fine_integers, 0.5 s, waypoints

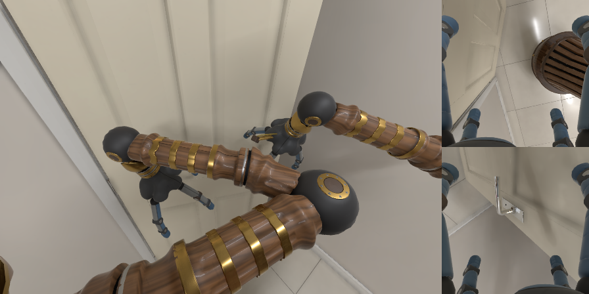R 660 -123 1205, 49 18 -86, 81 -46 36, 195, tips 0 -110 179, 109 0 179, 0 109 179, -109 0 179. L 454 182 1127, 18 -28 -94, -25 -94 24, 195, tips 0 110 179, 110 0 179, 0 -110 179, -110 0 179. Camera 122 7 1625, 78 10 -61, 12 -99 0
65983,-12267,120521,24667,15616,7930,19540,0,-10964,17891,10940,2,17898,-2,10942,17897,-10940,2,17898,45410,18243,112684,28389,-3348,3059,19540,0,10978,17881,10986,0,17877,0,-10987,17877,-10987,1,17877

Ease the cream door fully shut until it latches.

71192,-10504,120467,24335,16301,8082,19540,0,-10955,17894,10935,2,17900,-2,10935,17900,-10935,2,17900,45385,18220,112687,28379,-3346,3070,19540,0,10978,17881,10987,0,17877,0,-10987,17877,-10987,1,17877
